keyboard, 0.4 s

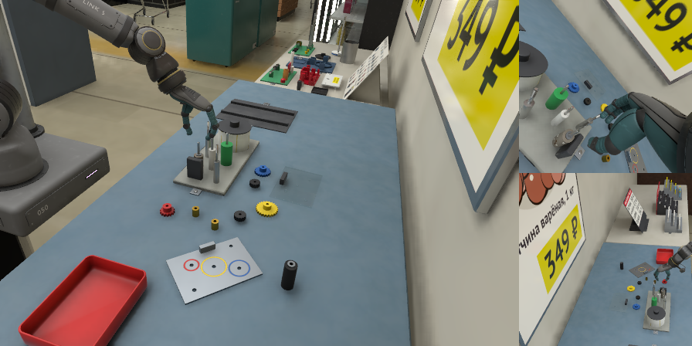R -109 385 747, 3 100 -2, 97 -3 -23, 36, tips 13 15 104, 18 63 105, 4 64 106. Base. Camera 528, 5 55 84, 100 -9 0

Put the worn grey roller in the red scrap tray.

> a1 f34 w9 q1 j1
